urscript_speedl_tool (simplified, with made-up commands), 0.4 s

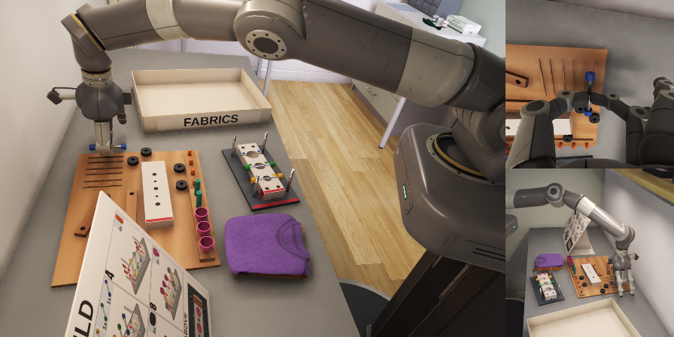R -287 536 694, -1 100 1, -24 -2 97, 0, tips 0 -13 158, 30 113 166, 0 10 160, -30 113 166. Camera 588, 9 62 78, 99 -14 0

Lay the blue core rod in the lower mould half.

speedl(in_tool([-0.184, -0.044, -0.085, 0.00, 0.01, -0.07]), a=5)
rq_move(255)
set_thumb([0.000, 0.000, 0.000])
set_index([0.000, -0.024, 0.014])
set_middle([0.000, 0.000, 0.000])
set_ring([0.000, -0.024, 0.015])
